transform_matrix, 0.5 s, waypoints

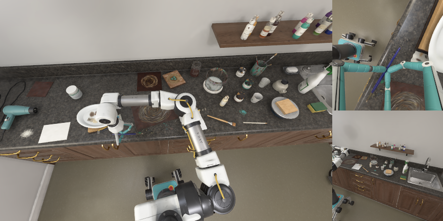R 463 181 957, 1 0 -100, 98 -20 1, 3, tips 0 -11 166, 5 3 167, -5 3 167. Base. Camera 136 -16 1776, 47 -11 -88, -23 -97 0
matrix: 0.203 0.979 0.007 0.463 0.979 -0.203 -0.002 0.181 -0.001 0.007 -1.000 0.957; gripper: 0.003; thumb: 0.000 -0.011 0.166; index: 0.005 0.003 0.167; middle: -0.005 0.003 0.167
base: 0.000 0.000 0.000

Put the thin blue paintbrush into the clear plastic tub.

matrix: 0.583 0.769 0.261 0.532 0.811 -0.572 -0.123 0.003 0.055 0.283 -0.957 1.013; gripper: 0.000; thumb: 0.000 -0.008 0.165; index: 0.001 0.000 0.165; middle: -0.002 0.001 0.164
